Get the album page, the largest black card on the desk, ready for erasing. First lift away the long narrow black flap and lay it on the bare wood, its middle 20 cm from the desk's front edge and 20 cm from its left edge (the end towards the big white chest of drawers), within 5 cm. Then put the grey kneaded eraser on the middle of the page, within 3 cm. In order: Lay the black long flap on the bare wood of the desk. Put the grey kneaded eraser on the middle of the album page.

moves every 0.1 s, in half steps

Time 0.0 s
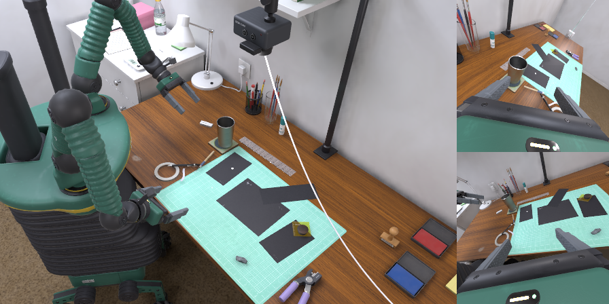C543 R463752462546556569577514437110e415641437 L469752587568557455456483412110e401641596

R497498501 L497498501
B503496500
B509486500
R502498497 B517474500
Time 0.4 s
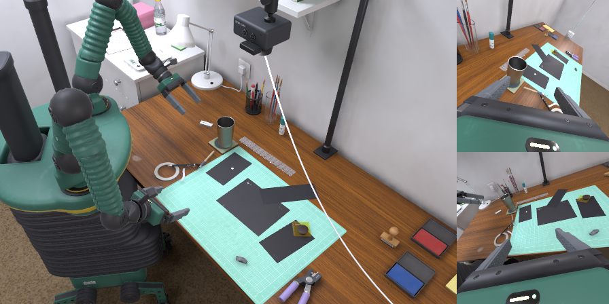C543 R464751461547556568577513437110e417641435 L470752586568557454456483412110e403641593

L506496487 B524463500
B529455500
B530452500
B529455499
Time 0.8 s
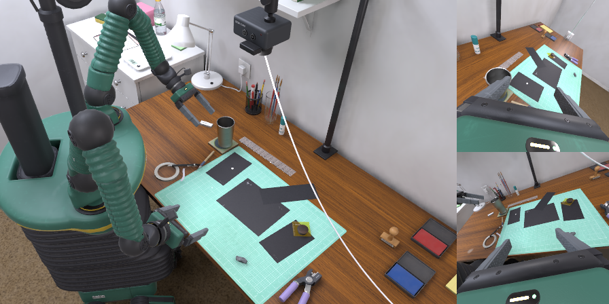C543 R482752440546556569576514437110e431641418 L488752565568557455456483412110e417641576

B525462499
B519473500
B511485500
hold
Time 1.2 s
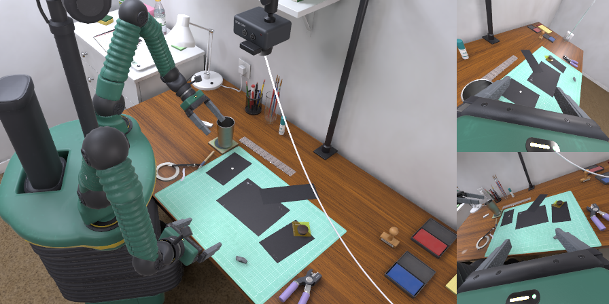C543 R490753431546556569577514437110e441640408 L496752555568558455456483412110e427641566

hold
hold
hold
hold
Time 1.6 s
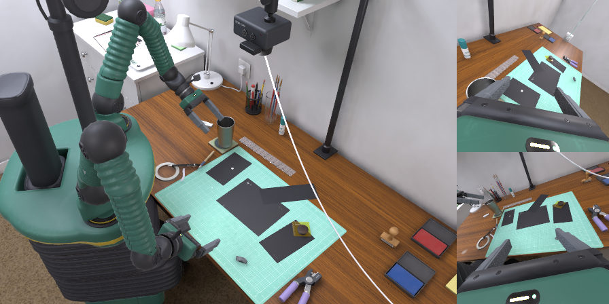C543 R489752433546556569577513437110e441640408 L495752558568557454456483412110e427641566

L501496494
hold
hold
hold
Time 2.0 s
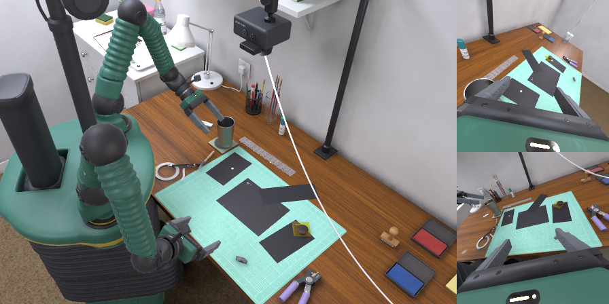C543 R490752432546556569577514437110e441641407 L496752557568557454455483412110e427641565

hold
L516500489502496504500
L537504478505492510497
L557506464510490515500
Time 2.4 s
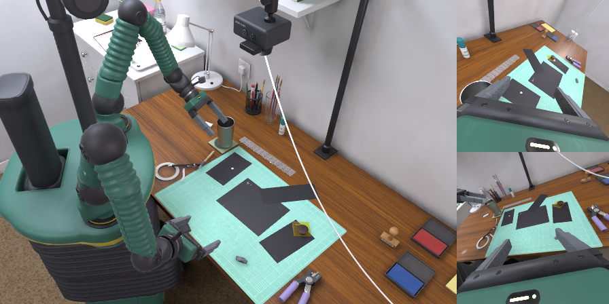C543 R490752432546556569577514437110e441641407 L501753554567562458460483410107e428640563

L571508456512486519495
L578508451511484521500
L581508451512484519500
L583512452512482519500
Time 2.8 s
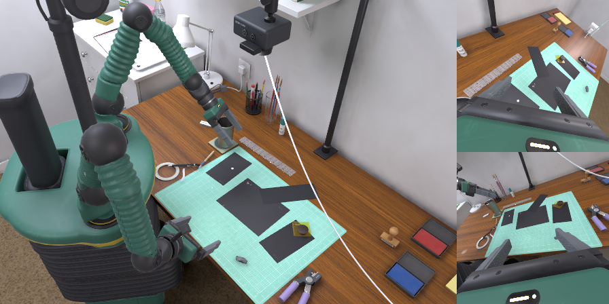C543 R490752432546556569576514437110e441641407 L518756543561574470471485405104e434640554

L583516452511480516495
L583520452509480512500
L580524452508480510500
L579528454508480507500
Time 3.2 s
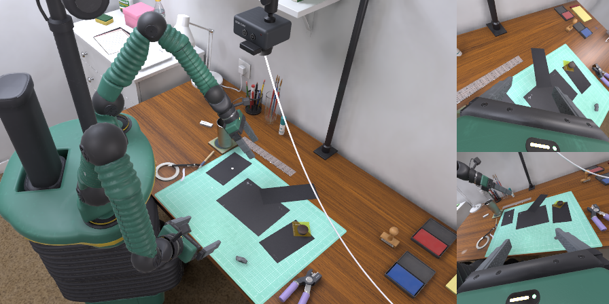C543 R490752432546556569576514437110e441641407 L535761533557581483486489402099e445645550

L579532454507480504500
L580538457508480502500
L579542458507480500500
L575546461508480495500
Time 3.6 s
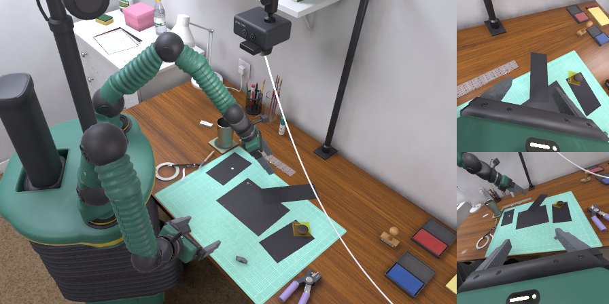C543 R490752432546556569576514437110e441641407 L551771523556583495501493400099e459655536

L574548463510480492500
L571548463511480490500
L563548468508482491500
L549536476505486491500
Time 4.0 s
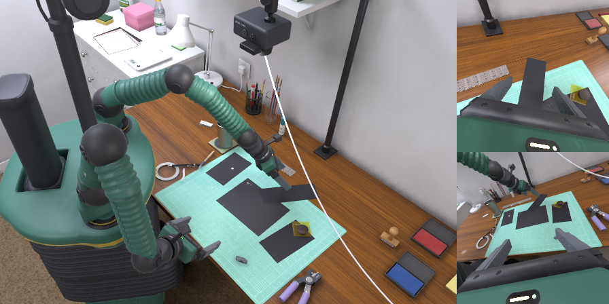C543 R490752432546556569576514437110e441641407 L565782515560580507514498401099e468671516

L533524485505492491500e515550463
L516510493503496495500e508528479
Le503514490
L501496503501500498500
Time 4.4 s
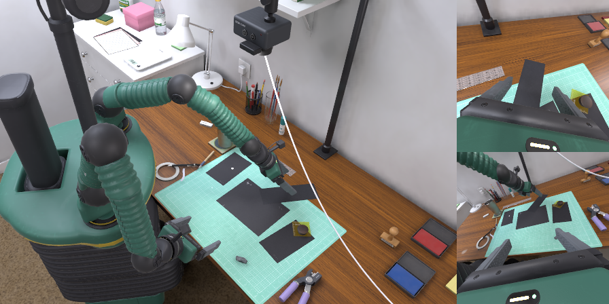C543 R490752432546556569577514437110e441640407 L568785513561578510516500401099e470677512

hold
hold
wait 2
L496496502
L496494502
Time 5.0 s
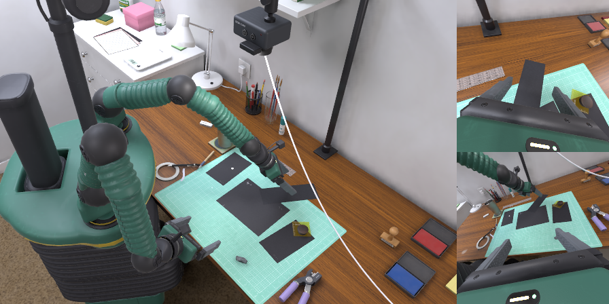C543 R490752432546556569577514437110e441641408 L568785513562578510516500401099e470677511

hold
hold
hold
Le504500509
Le507498520
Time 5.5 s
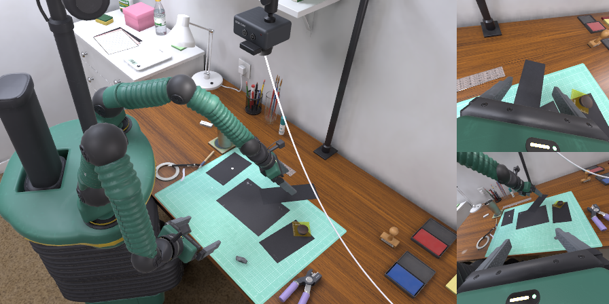C543 R490752432546556569577514437110e441641408 L568784513562578510516500401099e470677512

Le508498530
Le511500537
Le510500541
Le512502547
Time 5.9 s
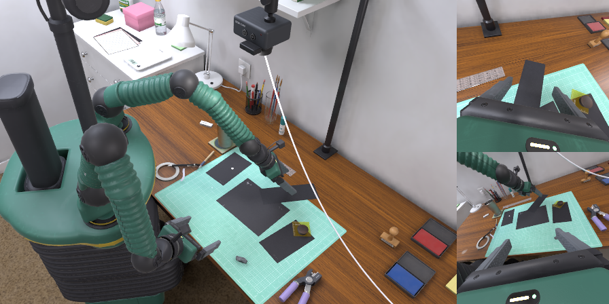C543 R490752432546556569577514437110e441640407 L568784513562578510516500401099e471676519

L499502502e513510545
L502522504e515524525
L507542504
L512558503
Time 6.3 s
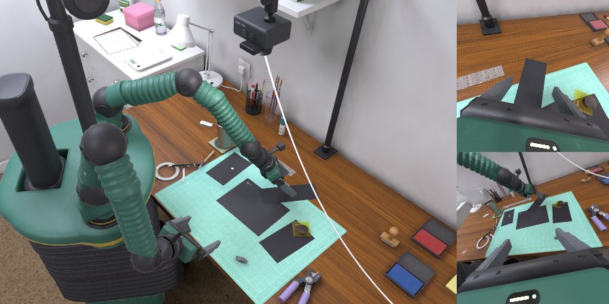C543 R490752432546556569577514437110e441640407 L569789514562578510517500401099e474681524

L512562503
L506550501
L502530501
L499512502
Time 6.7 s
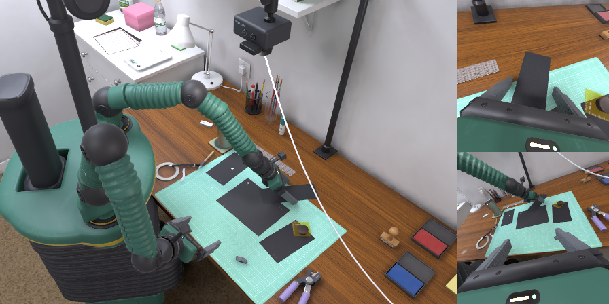C543 R490752432546556569577514437110e441640407 L572800514561578510516500401099e477690523

L496502502
hold
hold
L496502502500500500487
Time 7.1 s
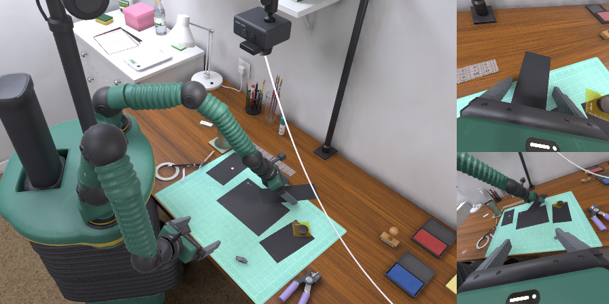C543 R490752432546556569577514437110e441640407 L572800514562578510516500401099e477690523

hold
hold
hold
hold
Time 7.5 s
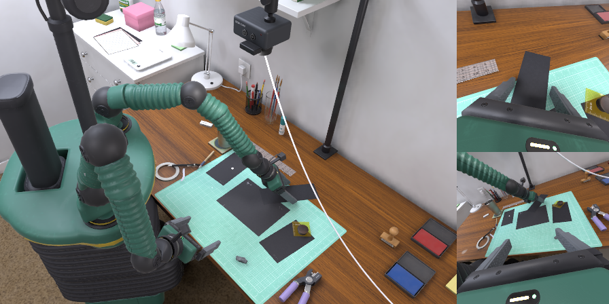C543 R490752432546556569577514437110e441640407 L572800514562578510516500401087e477690523

L497502505499500502473
hold
hold
L498502499500500500500
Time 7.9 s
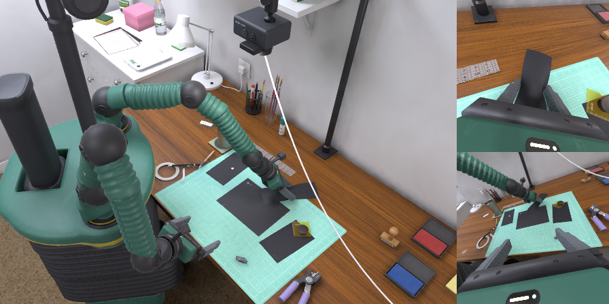C543 R489752432546556569577514437110e441640407 L571800515562578510516500401060e477690523

L498498499
L496482500
L492464502
L483446509
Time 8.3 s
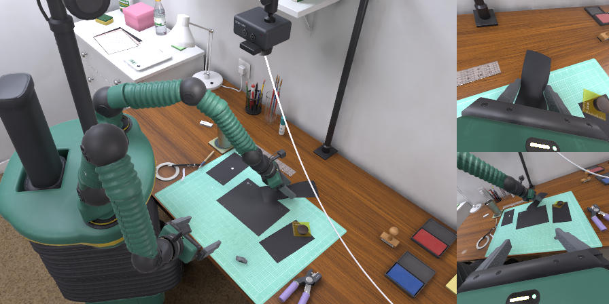C543 R490752432546556569577514437110e441641407 L571796515562578510516500401060e477687524

L471438517
L460440525
L453448528
L461460523
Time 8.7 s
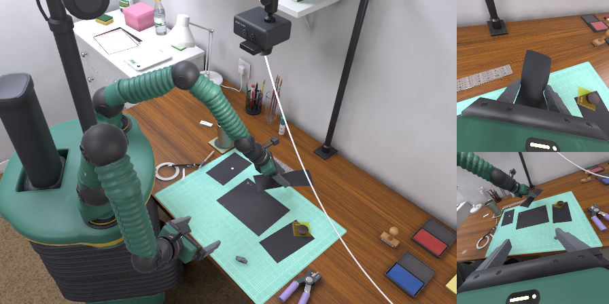C543 R490752432546556569577514437110e441640407 L563784519562578510516500401060e472674526

L474472517
L485486510
hold
hold
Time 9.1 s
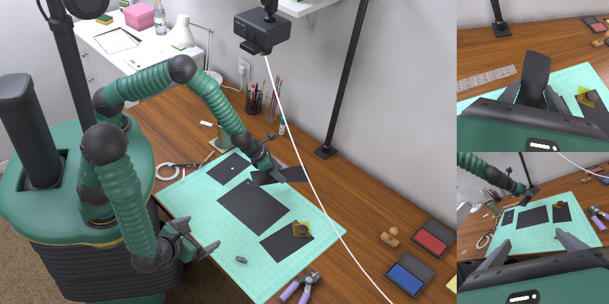C543 R490752432546556569577514437110e441640407 L561782521562578510516500401060e469669528

L493496503
L479486511
L461474523500498500500
L440458538500496500500
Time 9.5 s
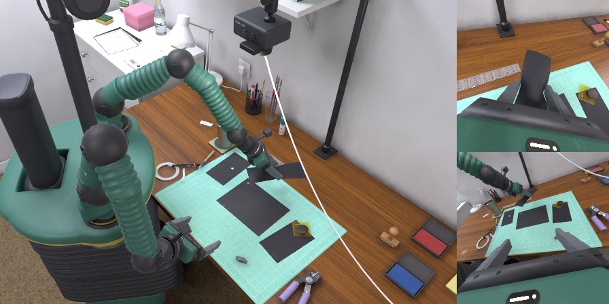C543 R490752432546556569577514437110e441640407 L556779524562578511517500402060e467665530

L424450545500496500500
L416446550499496502500
L415446552499496502500
L415446552499496502500
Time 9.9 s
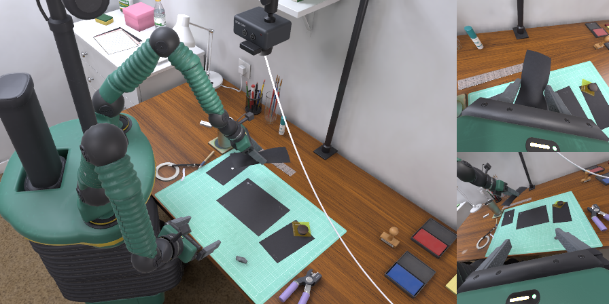C543 R490752432546556569577514437110e441641407 L539767534561578512520500402060e456651538

L414450554501496503500
L414454558501496503500
L416460566499496502500
L427468580499494502500
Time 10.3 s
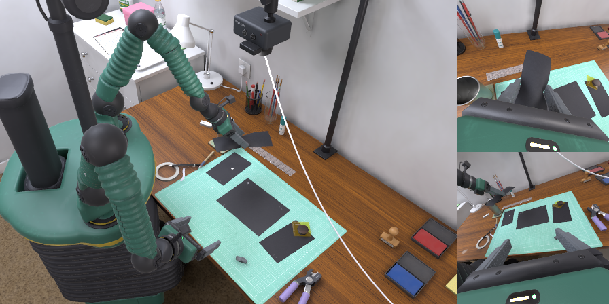C543 R490752432546556569577514437110e441641407 L522758547561578514523500403060e440640544

L437478590499494502500
L446488598499494502500
L448496602
L445500600502496501500
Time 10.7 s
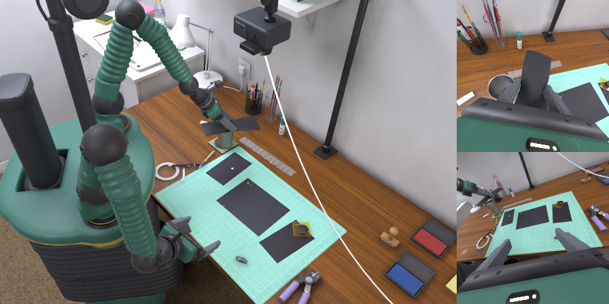C543 R490752432546556569577514437110e441641407 L511756567560579516526500403060e429637552

L440500597500496500500e448502560
L432498590500496500500e436504564
L427498587e426506561
L421502581500496500500
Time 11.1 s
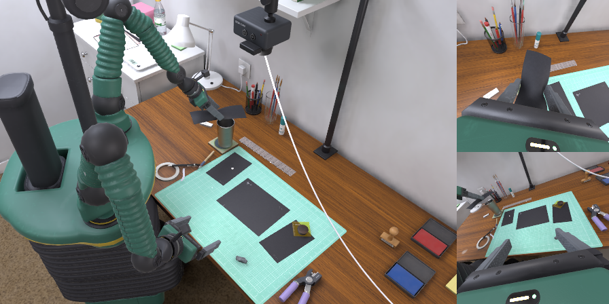C543 R490752432546556569577514437110e441641407 L497757585559579517528500404060e416637565

R502500501500502500485 L419504577
R517514503499508502500 L415508572
R534530506495514504462 L410510568500496500500
R552548510493524508500 L408514564
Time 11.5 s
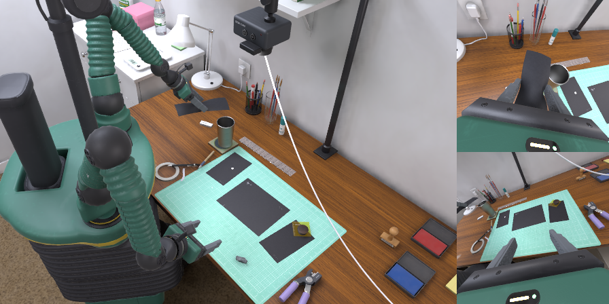C543 R495757433550558564572514432074e443642406 L479759600559579519530500405060e398641574

R560556508492528509500 L413514555
R539538505496520507500 L444508534500498500500
R514512499 L477502512e471512506
Le487508506
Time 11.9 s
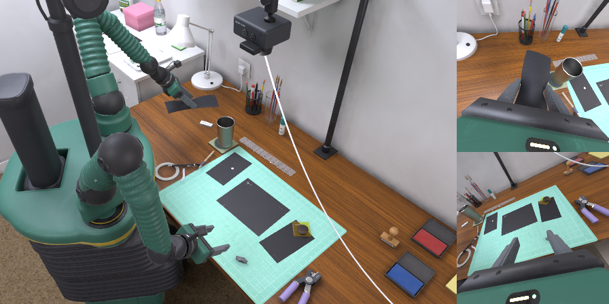C543 R502763434554562557563516424069e449646405 L470761606559579519531500405060e384645577

hold
R498498499 Le491506504
Le487510506
Le486510508
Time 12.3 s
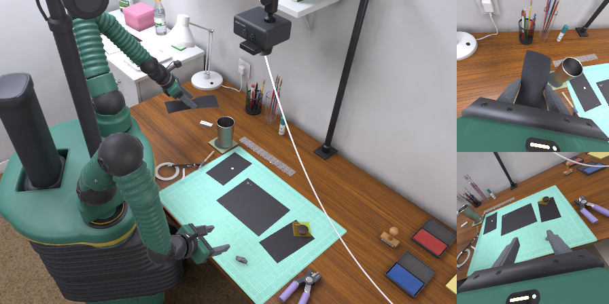C543 R502764434554562557563515424069e449646405 L469761606558579519531500405060e382647578

Le486510508
Le484512507
Le483514509
Re490500489
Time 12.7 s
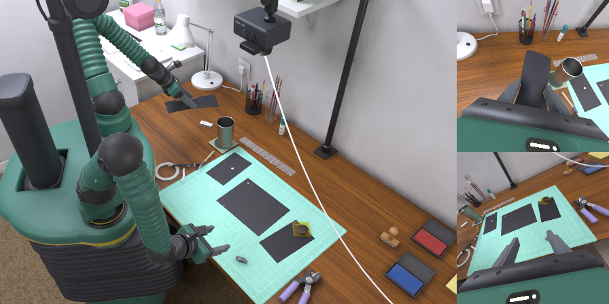C543 R502763434554562557563515424069e449645405 L470761606558579519531500405060e379649580

Re473502472 Le492506505
Re461504460
R497498498e458508456
Re458510456
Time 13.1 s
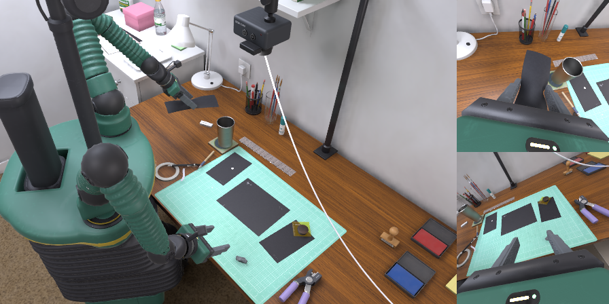C543 R502764434554562557563515424069e443647398 L469761606558579519531500405060e378650580

R498498499500500500500e456514453
Re454518452
Re452522452
Re452526452
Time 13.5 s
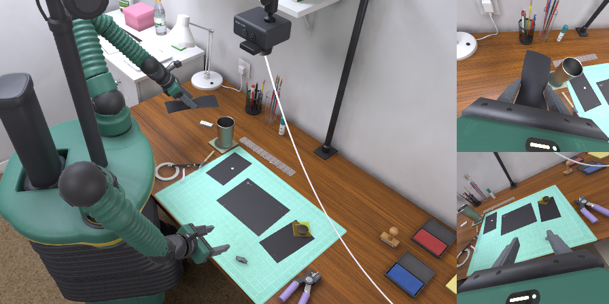C543 R502764434554562557563515424069e433650388 L469761606558579519531500405060e378650580

Re452532452
Re452534455
Re455536459
R500498500500500500479e459538464
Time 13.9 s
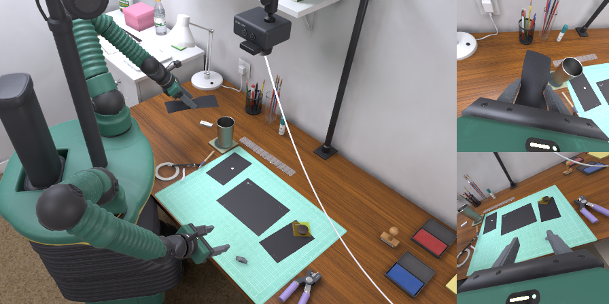C543 R502764434554562557563515424069e423657379 L469761606558579519531500405060e378650580

R519516504498510503500e467572443 L471504513
R542538509493522508500e472634415 L436514529500498500500
R542538509493524508500e481648423 L429516529
R522524506496516507500e491604457 L452510518
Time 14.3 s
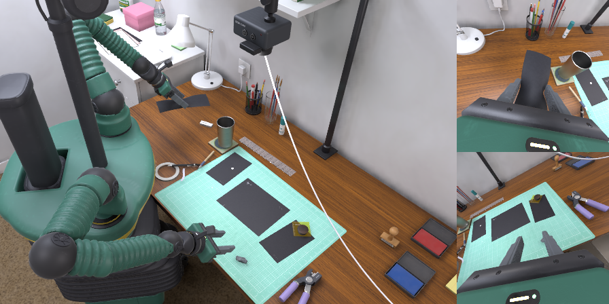C543 R509770435558566548552515416048e418680365 L458763611558579519532500405060e372651578

R513512501498512503500e496564479 L469508512
R511510504498510503500e501548487 L478508510
R511510504496508502500e504546489 L478506510499498502500
R510510503496508502500e506544490 L476506509
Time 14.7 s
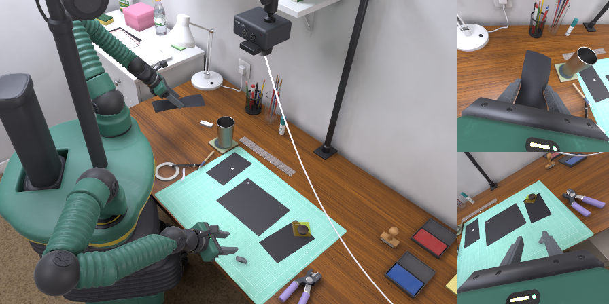C543 R511773436559568543547515413048e418691361 L454765613558579519532500405060e369652577

R511510502498508503500e510540492 L475506506
R510510503499508502500e510540495 L475508503
R511512504498510503500 L470510508e502494497
R520524505494520506500 L442520514500498500500e515486495
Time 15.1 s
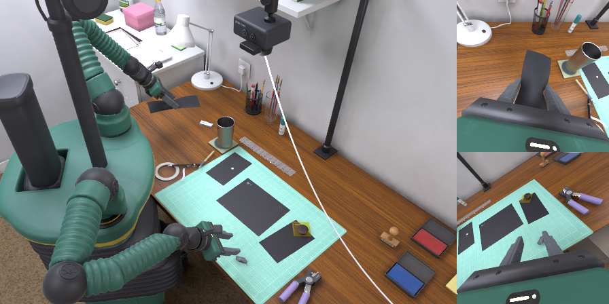C543 R514775437560570538541515410048e420699360 L449767614557580519532499405060e367652576

R529534506492530509500 L414534523e518486497
R528534508491534511500 L402542520502496501500e510498503
R525528505490536513500 L401546506499496502500e501508510
R520524502490536513500 L404550496e492516516
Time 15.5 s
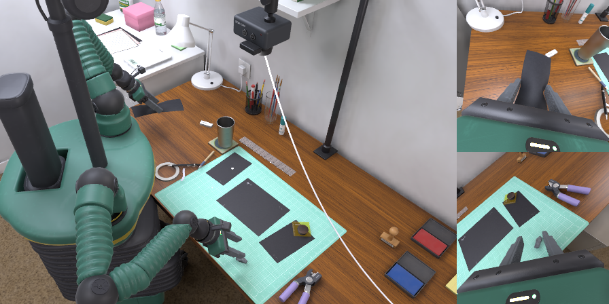C543 R520783438561577518515511402048e434715361 L427777617557579521535500406060e369651576

R516520500491536511500 L414556488500498500500e487526525
R512516500491536511500 L437564469499496502500e481536531
R508512498489534510500 L463568457499496502500e483546536
R505508496491532511500 L487566460e492550544
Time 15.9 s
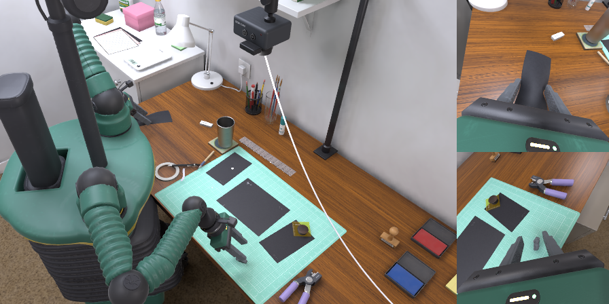C543 R522787437557582498489505401048e449721368 L415791611557579522537499407060e365659583

R503506495491530511500 L500560472e507550551
R499502497492524509500 L504546486e517540545
R498500499494516506500 L501530494e522526534
R498498499498508503500 L500512496
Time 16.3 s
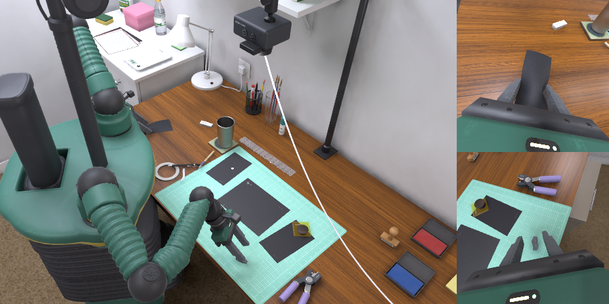C543 R523788437551585486474500403048e459723374 L416800608557579522537500407060e367668592

R499498497500504500500 L499502497
hold
hold
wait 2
R499496497 L499496497
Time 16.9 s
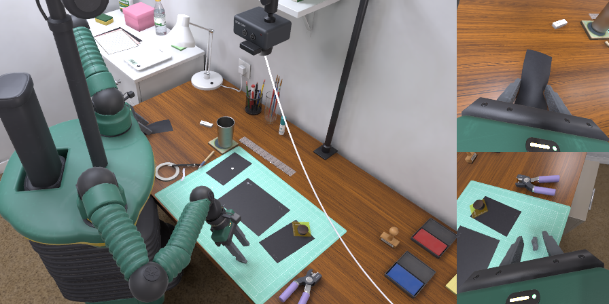C543 R523788437551585486473500404048e460723374 L416800608556580522537500407060e368669593

L500496496
hold
hold
L500498500500500500539
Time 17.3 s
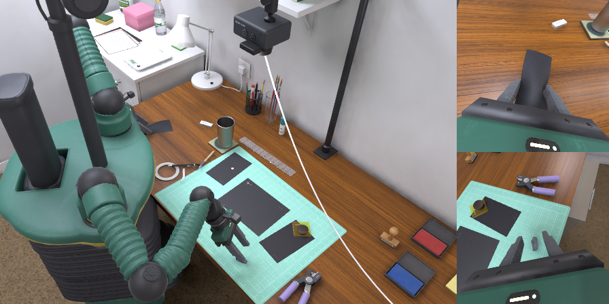C543 R523788437551585486473500404048e460723374 L416800608556580522537500407060e368668592

hold
hold
hold
hold
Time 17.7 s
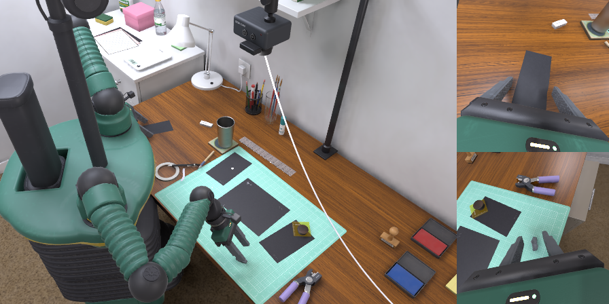C543 R523788437551585486473500404048e460723374 L416800608556580522537500407099e368668593

hold
hold
R498508499 L497482498e516482496
R501526498500498500500 L497458498e533458487
R503540499500496500500 L487432495e533434464
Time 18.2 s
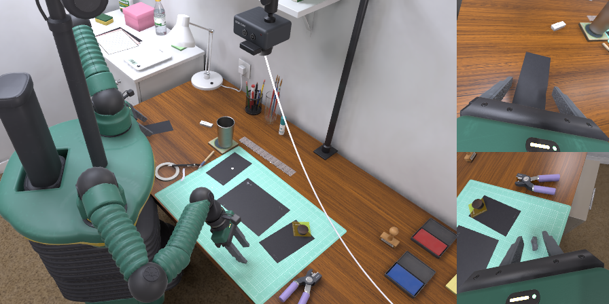C543 R523790437551585486473500404048e459724374 L416797608556580522537500407099e371664591

R501548498500496500500 L472414488
R499544497 L452410483
R498530499 L442412479e538430432
R498516499 L447428480e537448445
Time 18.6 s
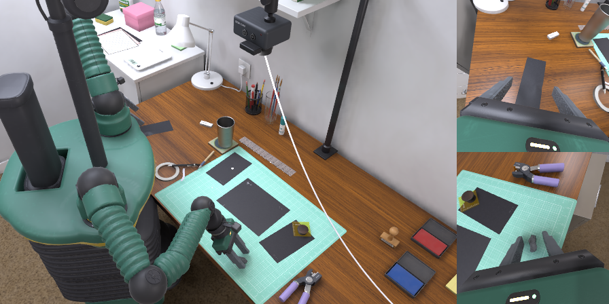C543 R523799436551585487475500403048e459728375 L407779605556580523537500407099e378648577

L462448486
R497500501 L477470491
R497498501
hold
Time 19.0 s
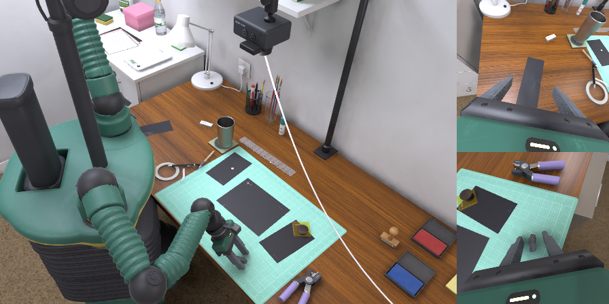C543 R523800437551585487475500403048e459728375 L402771603556580522537500407099e381643571

L499498502
hold
R500496500500500500465
L498498499
